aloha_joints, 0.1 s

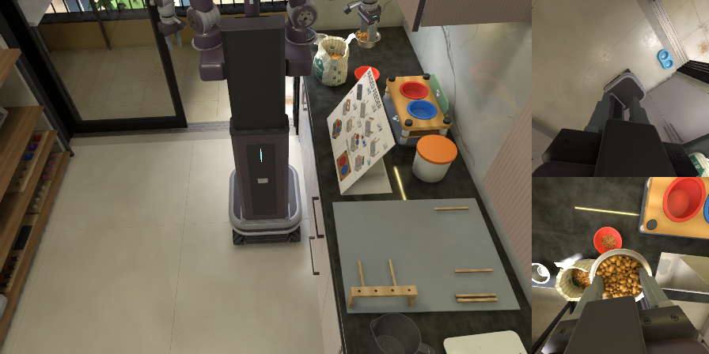R joints 83 -9 34 121 2 28 -11, 100 -468 291, 3 -11 -99, -96 -28 0, 65. L joints 45 3 43 118 1 15 -6, 241 366 198, 0 0 -100, 64 -77 0, 36. Torso joints 856. Base. Camera -1452 -28 1260, 64 1 -77, -4 -100 -4
[0.777, 0.052, 0.754, 2.064, 0.013, 0.269, -0.097, 0.39, 1.441, -0.153, 0.587, 2.104, 0.041, 0.487, -0.191, 0.70, 0.856, 0.000, 0.000, 0.000]

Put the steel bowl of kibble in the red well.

[0.776, 0.053, 0.754, 2.063, 0.013, 0.270, -0.096, 0.39, 1.439, -0.154, 0.586, 2.104, 0.040, 0.488, -0.189, 0.79, 0.857, -0.008, 0.000, 0.000]
